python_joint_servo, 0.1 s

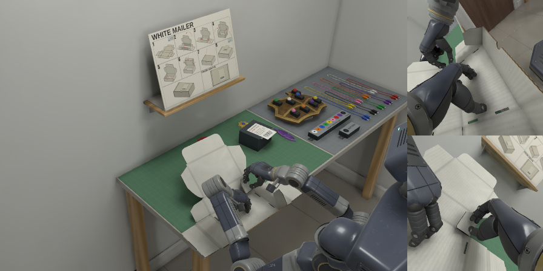R joints -14 30 -13 90 -13 -60 22, 614 -11 818, 42 9 -90, 90 12 43, 13, tips 15 33 124, 23 60 126, 6 61 125, -10 40 66, -22 39 60. L joints 23 51 -37 70 65 -96 -64, 539 117 778, 2 -1 -100, -7 100 -1, 77, tips 15 1 124, 23 -92 125, 6 -91 124, -10 -40 65, -22 -39 59. Torso joints 440. Base. Camera -263 921 1952, 64 -51 -58, -62 -78 1
right.servo_j([-0.250, 0.523, -0.221, 1.578, -0.223, -1.054, 0.382])
right.gripper.move(0.013)
right.move_thumb(0.015, 0.033, 0.124)
right.move_index(0.023, 0.060, 0.126)
right.move_middle(0.006, 0.061, 0.125)
right.move_ring(-0.010, 0.040, 0.066)
right.move_little(-0.022, 0.039, 0.060)
left.servo_j([0.408, 0.888, -0.647, 1.220, 1.141, -1.671, -1.109])
left.gripper.move(0.077)
left.move_thumb(0.015, 0.001, 0.124)
left.move_index(0.023, -0.092, 0.125)
left.move_middle(0.006, -0.091, 0.124)
left.move_ring(-0.010, -0.040, 0.065)
left.move_little(-0.022, -0.039, 0.059)
torso.move(0.440)
base.move(0.000, 0.000, 0.000)

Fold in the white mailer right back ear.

right.servo_j([-0.244, 0.693, -0.192, 1.446, -0.099, -1.245, 0.311])
right.gripper.move(0.042)
right.move_thumb(0.015, 0.016, 0.124)
right.move_index(0.023, 0.079, 0.125)
right.move_middle(0.006, 0.078, 0.125)
right.move_little(-0.021, 0.039, 0.060)
left.servo_j([0.410, 0.867, -0.649, 1.192, 1.140, -1.656, -1.138])
left.gripper.move(0.076)
left.move_thumb(0.015, -0.002, 0.124)
left.move_index(0.023, -0.093, 0.125)
left.move_middle(0.007, -0.093, 0.126)
left.move_little(-0.021, -0.039, 0.059)
torso.move(0.439)
